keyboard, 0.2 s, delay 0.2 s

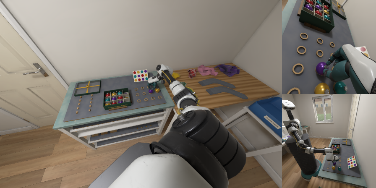R 96 640 627, 0 100 0, -97 0 22, 5, tips 15 32 124, 15 60 126, 7 44 74, -10 40 66, -22 39 59. Base. Head -42 49. Camera 717, 0 75 66, 100 0 0

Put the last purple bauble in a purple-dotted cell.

> x5 thumb 1 3 -1 index 0 -3 -2 middle 0 0 -1
